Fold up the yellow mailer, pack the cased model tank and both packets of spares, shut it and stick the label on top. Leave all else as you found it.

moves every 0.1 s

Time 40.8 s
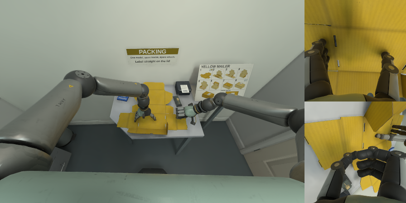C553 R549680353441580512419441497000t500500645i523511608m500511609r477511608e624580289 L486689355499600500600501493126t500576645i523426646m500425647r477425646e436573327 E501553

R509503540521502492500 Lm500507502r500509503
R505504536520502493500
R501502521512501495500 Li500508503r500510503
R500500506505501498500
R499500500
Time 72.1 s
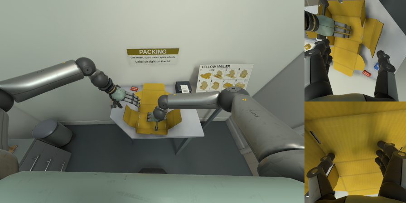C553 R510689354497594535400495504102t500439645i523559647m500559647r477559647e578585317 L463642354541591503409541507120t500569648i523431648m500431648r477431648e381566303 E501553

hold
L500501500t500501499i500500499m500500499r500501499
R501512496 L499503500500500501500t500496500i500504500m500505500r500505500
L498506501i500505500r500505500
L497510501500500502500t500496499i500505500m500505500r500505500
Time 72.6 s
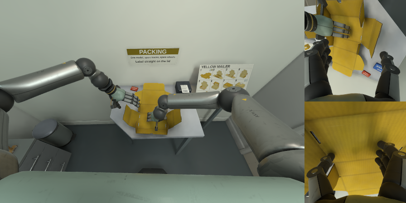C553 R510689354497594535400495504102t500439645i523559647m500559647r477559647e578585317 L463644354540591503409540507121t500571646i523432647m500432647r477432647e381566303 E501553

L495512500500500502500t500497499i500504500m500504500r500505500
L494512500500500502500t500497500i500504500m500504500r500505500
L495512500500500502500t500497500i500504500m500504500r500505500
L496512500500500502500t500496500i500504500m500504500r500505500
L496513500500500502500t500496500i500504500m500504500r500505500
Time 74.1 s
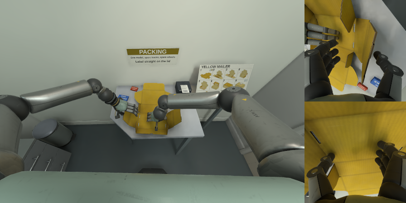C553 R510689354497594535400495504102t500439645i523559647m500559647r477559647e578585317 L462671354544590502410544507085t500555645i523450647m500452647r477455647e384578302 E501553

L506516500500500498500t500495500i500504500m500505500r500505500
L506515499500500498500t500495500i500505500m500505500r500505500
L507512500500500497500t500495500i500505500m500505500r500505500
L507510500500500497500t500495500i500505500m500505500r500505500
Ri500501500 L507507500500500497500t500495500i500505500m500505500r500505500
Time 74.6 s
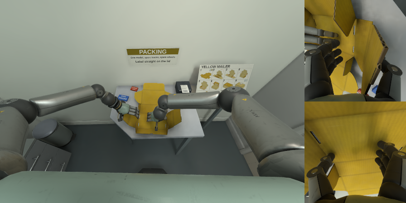C553 R510689354497594535400495504102t500439645i523559647m500559647r477559647e578585317 L466678354548588502413548507072t500549645i523457647m500459647r477462647e387583303 E501553

L506504499t500495500i500505500m500505500r500505500
L505501500500500501500t500496500i500505500m500505500r500505500
L505499500501499503500t500495500i500505500m500505500r500505500
L505497500501499504500t500495500i500505500m500505500r500505500
Ri500501501 L505496499500500506500t500495500i500505500m500505500r500505500
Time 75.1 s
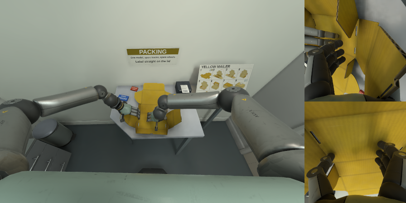C553 R510689354497594535400495504102t500439645i523559646m500559647r477559647e578585317 L468679354546589503412546507059t500543645i523464647m500466647r477469647e388584304 E501553

L505496499500500508500t500495500i500505500m500505500r500505500
L505497500500499509500t500495500i500505500m500505500r500505500
L505498499500499509500t500495500i500505500m500505500r500505500
L504498499500500510500t500500499i500505500m500505500r500505500
L505498499501500510500t500501500i500505500m500505500r500505500
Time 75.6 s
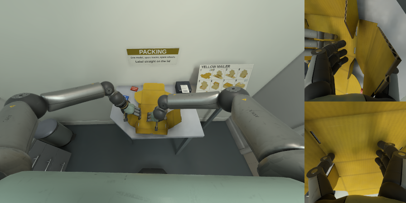C553 R510689354497594535400495504102t500439645i523559646m500559647r477559647e578585317 L470677354532595503405531507046t500537645i523471647m500473647r477476647e394582309 E501553

L505498499501500510500i500506500m500505500r500505500
L505498499500500510500i500506500m500505500r500505500e519494515
L505498500500499510500i500506500m500505500r500505500e521494515
L505499500500499509500i500506500m500505500r500505500e521496513
Ri500501501 L505499499500500509500i500506500m500505500r500505500
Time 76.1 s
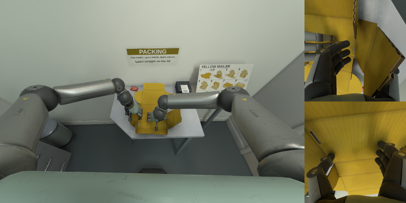C553 R510689354497594535400495504102t500439645i523559646m500559647r477559647e578585317 L472677353514599505401514506041t500539645i523479647m500480647r477483647e403580315 E501553

L505499499500500510500i500506500m500505500r500505500
L505499499501499510500i500506500m500505500r500505500
L505499499501499510500i500506500m500505500r500505500
L505499498500500509500i500506500m500505500r500505500e527494512
L506500499500500509500i500506500m500506500r500505500e531487514
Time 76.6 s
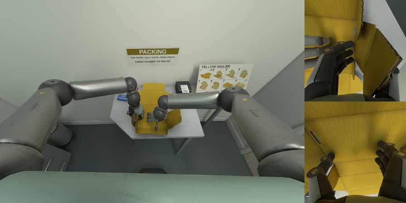C553 R510689354497594535400495504102t500439645i523559647m500559647r477559647e578585317 L474676353497600506400496506034t500539645i523488647m500488647r477491647e416578321 E501553

L505500499500499510500i500506500m500506500r500505500e533486513
L505499499500499509500i500506500m500506500r500504500e530489510
L504500499501500508500t500497500i500502499m500501499r500501499e526493507
L502500499501500505500t500489498i500504497m500504497r500504497e519494505
L501499500500500502500t500480496i500507496m500507496r500508496
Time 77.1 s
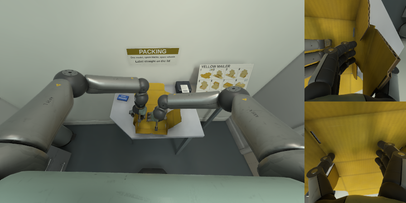C553 R510689354497594535400495504102t500439645i523559647m500559647r477559647e578585317 L476676353482598507402481504025t500537645i523495646m500494646r477496646e429572326 E501553

Lt500474493i500510495m500510495r500511495
L500500500t500480494r500508496
Lt500483494i500510497m500510497r500510497
L501500500i500509498m500508499r500511497
Li500490505r500490505
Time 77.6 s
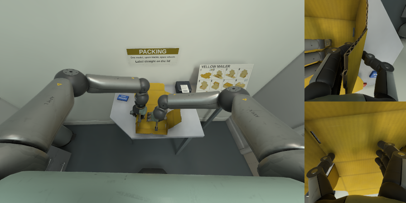C553 R510689354497594535400495504102t500439645i523559647m500559647r477559647e578585317 L476676353482598506402481505000t500520642i523504643m500504643r477504644e430571326 E501553

Ri500500501 Li500491503r500492502
Lt500486495i500492501r500494500
Li500492501m500508496r500494500
Li500491502r500491501
Rt500503501 Lt500488495i500489502r500490502
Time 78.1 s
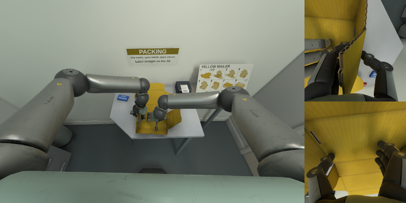C553 R510689354497594535400495504102t500439645i523559647m500559647r477559647e578585317 L476676353482598506402481505000t500518642i523492646m500503644r477493646e430571326 E501553

L500501500500500501500i500489502r500489502
Li500490501m500509495r500489502
hold
Ri500499500
Ri500499500 L499501500
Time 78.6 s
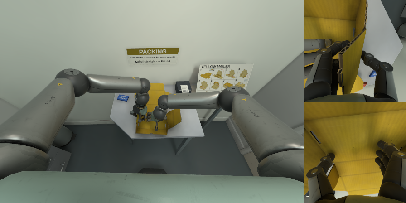C553 R510689354497594535400495504102t500439645i523559647m500559647r477559647e578585317 L476676353481598506402481505000t500518642i523479648m500503644r477480648e431571326 E501553

Ri500499500
Ri500500501
Ri500500501
L500503500
L499504500
L499505500
Rt500504502
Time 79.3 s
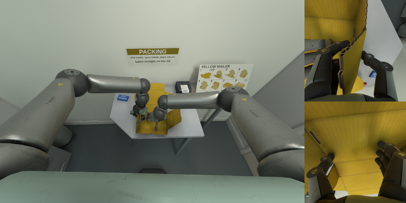C553 R510689354497594535400495504102t500439645i523559646m500559647r477559647e578585317 L476676353481598507402480505000t500518642i523479648m500503643r477479648e431572326 E501553

L500505500
L499506500
hold
hold
R506501497500499501500t500500501i500504501m500504500r500504500e509497499
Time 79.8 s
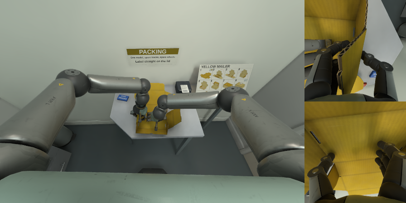C553 R510689354497594535400495504102t500440646i523560647m500559647r477559647e577585318 L476676353481598507402480505000t500518641i523479648m500503643r477479648e431572327 E501553

R511488497502499502500t500497500i500507501m500505500r500505500e517489500 L499506500
R516469495503499502500t500494500i500505500
R519455489t500495499i500501500
R514457478
R505466467
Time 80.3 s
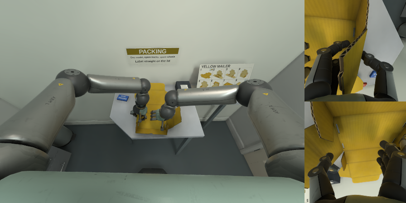C553 R517671346495593537400493503110t500435646i523564647m500563647r477563647e589576316 L476676353480598507402480505000t500518641i523479648m500503643r477479648e430572326 E501553

R494479456e495492504
R485491450e479498508
R478500446e461496513 L498506498
R475507449e445490515
R473518457e438492512
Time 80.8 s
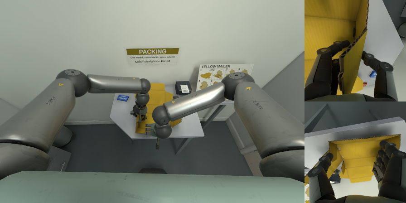C553 R508670320495592538400493502111t500435645i523564647m500563647r477563647e575572321 L476676353481598507402480505000t500518641i523479648m500503643r477479648e431572326 E501553

R472528465e444509503
R479533476e464522496 L499506498
R487534486e483526493
R494527501e503523493 L500506498
R498517514
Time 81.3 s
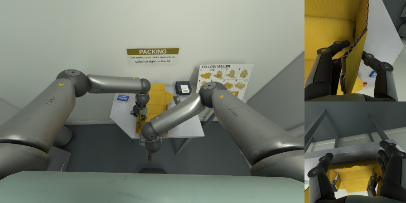C553 R500686314495593538400494503111t500435645i523564647m500563647r477563647e558582320 L476677353481598507402480505000t500518641i523479648m500503642r477479648e431572326 E501553

R501503519
R501492520
R500487520
R501487520
R501490518r500501500
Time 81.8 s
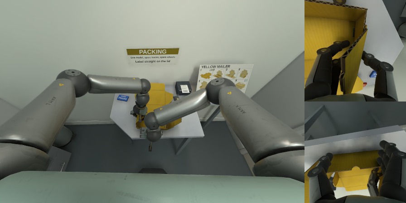C553 R500682324495593537400494503111t500435645i523564647m500563647r477563647e563578321 L476677353481598507402480505000t500518641i523479648m500503642r477479648e431572326 E501553

R501493515
R500496509
R500498503
Li500490501r500491501
Rr500502499
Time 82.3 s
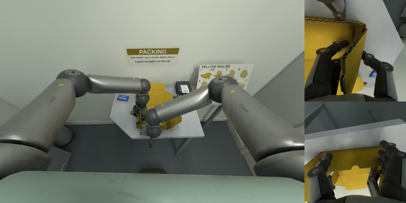C553 R500681327495593537400494502111t500434645i523564647m500563647r477563647e565576322 L476677353481598507402480504000t500518641i523474649m500503642r477475649e431572326 E501553

Li500510498
Li500514497
Li500514496
Li500514495
Li500514494
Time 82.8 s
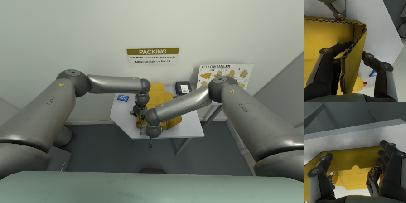C553 R500681327495593537400494502111t500434645i523564647m500563647r477564647e565576322 L476677353481598507402480504000t500518641i523490644m500503642r477471649e431572326 E501553

Li500513494
Li500513493
Li500512493
hold
Rr500502500 Li500512492
hold
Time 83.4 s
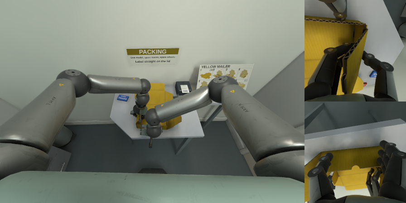C553 R500681327495593537400494502111t500434645i523564647m500563647r477564647e565576322 L476677353481598507402480504000t500519641i523501639m500504642r477471649e431572326 E501553

hold
R501495493t500503500i500498500m500497500r500496500 Li500510493m500507497
R503488487t500507500i500494500m500494500r500492500
R508476489500500501500t500510500i500491500m500491500r500489500e507485503 Li500509494
R513465498500500502500t500509500i500490500m500489500r500489500e518474504
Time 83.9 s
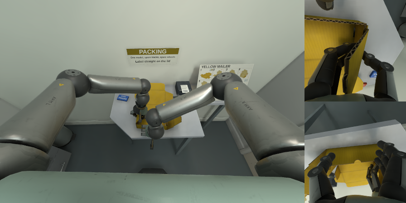C553 R503673324494592538400493502097t500442645i523557647m500556647r477555647e566573322 L476677353481598507402480504000t500520642i523502638m500504642r477471649e431572326 E501553

R518461512498500502500t500507500i500490500m500489500r500489500
R522464526495500500500t500506500i500489500m500489500r500489500
R523473540491500499500t500506500i500489500m500489500r500489500
R523483550488500498500t500507500i500489500m500488500r500489500
R523489555486500497500t500508500i500489500m500488500r500488500e517484497
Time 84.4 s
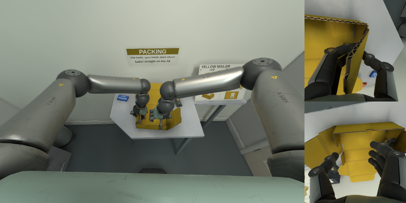C553 R515659343495597524400494504071t500450645i523541647m500539647r477539647e584559321 L476677353480598507402480504000t500520642i523502638m500504642r477471649e431572326 E501553

R522494554484500498500t500509500i500489500m500488500r500488500e501489500 Le500504499
R521501551483501499500t500510500i500489500m500489500r500488500e487490505
R519509545482500500500t500509500i500489500m500488500r500488500e470489508
R515511538484500500500t500510500i500488500m500494500r500495500e459493509
R511508528488500500500t500510500i500494500m500494500r500495500e461501507
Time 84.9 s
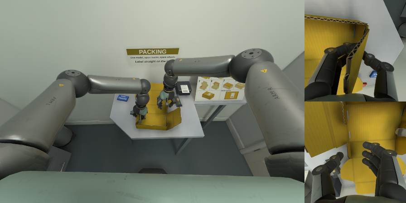C553 R525662366496600493400497506044t500463646i523525647m500524647r477524647e574553323 L476677352480598507402480504000t500520642i523502638m500505641r477471649e431572325 E501553

R509507521490500500500t500511500i500495500r500497500e462509504
R510507519491500500500t500512500e458511503
R510508518491500500500t500504498i500496499m500497499r500498499
R509508518492501500500t500510497i500494498m500494499r500494499
R504505513494500501500t500504500i500499500m500499500r500499500
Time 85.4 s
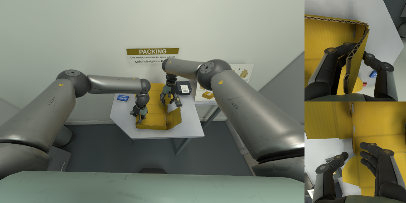C553 R530666376496597476400497507025t500475644i523519646m500518646r477519646e551562323 L476677352480598507402480504000t500520642i523502638m500505641r477471649e431572325 E501553

R500499506t500503500i500499500m500499500
Rt500508498i500497499m500498499r500497499
Rt500501500i500502500m500502500r500502500
R501499498
hold
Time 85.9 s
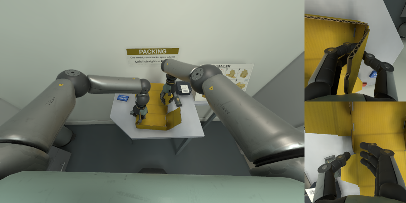C553 R530665378495597475400497506023t500479644i523520646m500520646r477520646e546566322 L476677352480598507402480504000t500520642i523503638m500505641r477471649e431572325 E501553

Rt500498501
hold
hold
R502499496
hold
hold
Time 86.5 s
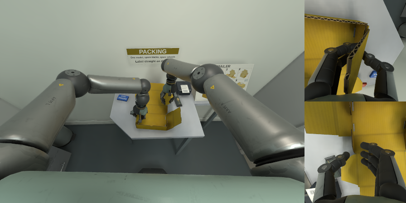C553 R531665377495597475400497506025t500477645i523521646m500520646r477521646e547565323 L476677352481598507402480504000t500520642i523503638m500505641r477471649e431572325 E501553

R500499497
hold
hold
R502506495500501500500t500504500i500497500m500497500r500497500
R504517492498503500500t500505500i500496500m500496500r500496500
R504525490498503500500t500505500i500496500m500496500
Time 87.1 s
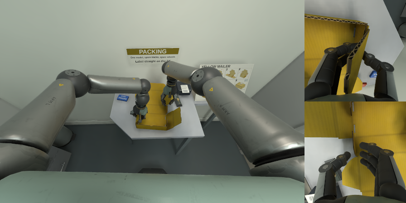C553 R531670376495596473400497509019t500481645i523518646m500518646r477518646e547568322 L476677352481598507402480504000t500520642i523503638m500505641r477471649e431572325 E501553

R500527489499502500500t500505500i500496500m500496500r500496500
R499522491t500505500i500496500m500496500r500496500
R499515492t500505500i500496500m500496500r500496500e500509498
R500507496t500505500i500496500m500496500r500496500e500505499
R501502497t500505500i500496500m500496500r500496500e494511496
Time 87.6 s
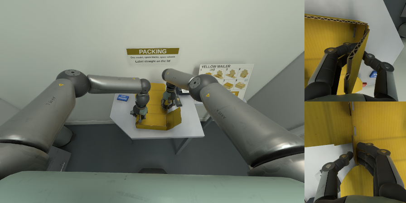C553 R531679373494596473401497510007t500487645i523513646m500512646r477513646e547574321 L476677352480598507402480504000t500520642i523503638m500505641r477471649e431572325 E501553

R500500497t500505500i500495500m500496500r500496500e491513495
Rt500505500i500495500m500496500r500496500e494508496
Rt500505500i500495500m500496500r500496500
Rt500500499i500495500m500495500r500496500
Rt500502499i500499500m500499500r500499500
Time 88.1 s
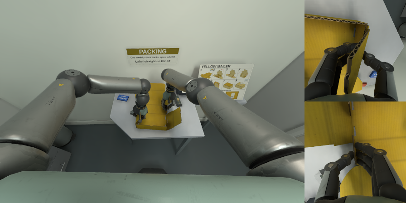C553 R531679373494596473401497510000t500490645i523507647m500508647r477509647e545577320 L476677352481598507402480504000t500520642i523503638m500505641r477471649e431572325 E501553

Rt500512495i500496498m500495498r500495498
Rt500521489i500492496m500492496r500491496
Rt500525485i500488494m500488494r500488494
Rt500523486
Rt500523486i500487494m500487494r500487494
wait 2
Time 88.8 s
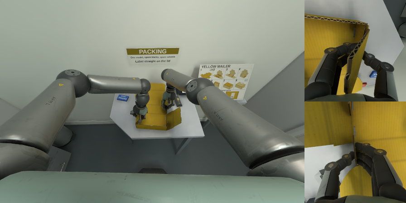C553 R531679373494596473401497510000t500493644i523507646m500507646r477508646e545577320 L476677352481598507402480504000t500520642i523503638m500505641r477471649e431572325 E501553

R502502494503502500500e515495504
R500499493507501499500e532487508
R498496490510499499500e551488508
R498494490512498499500e559494501
R498493491514499499500e555500496
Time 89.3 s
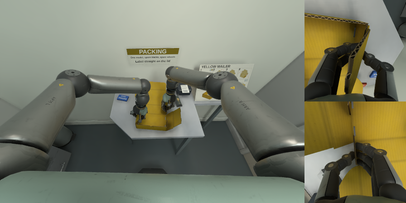C553 R531679369496599486400497509000t500493644i523507646m500507646r477508646e566572322 L476677352480598507402480504000t500520642i523503637m500505641r477471649e431572325 E501553

R498494490517500499500e550504493
R498496486521500498500e550510487
R498497483524500498500e545511485
R498499482525500498500e535509486
R498502482526500498500e525508488
